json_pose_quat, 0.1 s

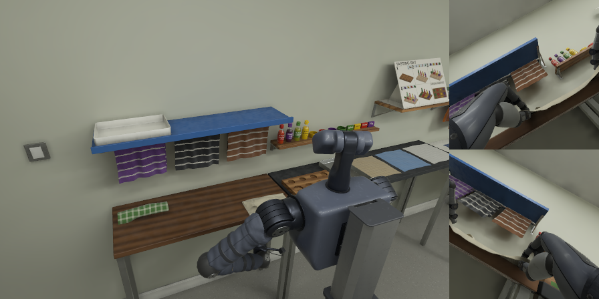R 427 -93 859, 94 27 -20, 19 6 98, 0, tips 15 42 123, 17 53 124, 6 45 63, -10 43 56, -22 42 51. L 427 112 858, 95 -21 -21, -21 4 -98, 0, tips 15 -42 125, 16 -52 126, 6 -44 66, -9 -40 59, -21 -39 54. Base. Camera -568 616 1816, 84 -29 -45, -32 -95 -1
{"right": {"position": [0.427, -0.093, 0.859], "rotation": [0.382, 0.467, 0.618, 0.504], "gripper": 0.000, "thumb": [0.015, 0.042, 0.123], "index": [0.017, 0.053, 0.124], "middle": [0.006, 0.045, 0.063], "ring": [-0.010, 0.043, 0.056], "little": [-0.022, 0.042, 0.051]}, "left": {"position": [0.427, 0.112, 0.858], "rotation": [0.391, -0.489, 0.607, -0.490], "gripper": 0.000, "thumb": [0.015, -0.042, 0.125], "index": [0.016, -0.052, 0.126], "middle": [0.006, -0.044, 0.066], "ring": [-0.009, -0.040, 0.059], "little": [-0.021, -0.039, 0.054]}, "base": [0.000, 0.000, 0.000]}

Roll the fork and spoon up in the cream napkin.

{"right": {"position": [0.431, -0.094, 0.872], "rotation": [0.354, 0.484, 0.644, 0.475], "thumb": [0.019, 0.067, 0.111], "index": [0.022, 0.029, 0.111], "ring": [-0.011, 0.043, 0.056], "little": [-0.021, 0.042, 0.051]}, "left": {"position": [0.430, 0.112, 0.871], "rotation": [0.360, -0.506, 0.632, -0.464], "thumb": [0.019, -0.074, 0.108], "index": [0.024, -0.020, 0.108], "middle": [0.006, -0.044, 0.064], "ring": [-0.009, -0.041, 0.058], "little": [-0.021, -0.040, 0.052]}, "base": [0.000, 0.000, 0.001]}
